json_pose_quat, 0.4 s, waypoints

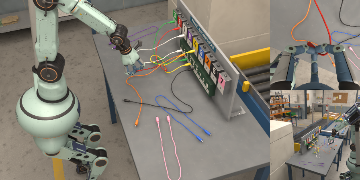R 367 -85 984, 28 2 -96, 5 -100 0, 1, tips 0 -7 130, 9 2 133, -9 3 133. Base. Camera 71 -1322 2088, 16 70 -70, 96 -28 -6
{"arm": {"position": [0.367, -0.085, 0.984], "rotation": [0.006, -0.990, -0.022, -0.140], "gripper": 0.001, "thumb": [0.000, -0.007, 0.130], "index": [0.009, 0.002, 0.133], "middle": [-0.009, 0.003, 0.133]}, "base": [0.000, 0.000, 0.000]}

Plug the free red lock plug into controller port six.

{"arm": {"position": [0.403, -0.106, 0.994], "rotation": [0.059, -0.940, 0.241, -0.233], "gripper": 0.000, "thumb": [0.000, 0.000, 0.125], "index": [-0.009, -0.006, 0.118], "middle": [0.009, -0.005, 0.119]}, "base": [0.001, 0.000, 0.000]}
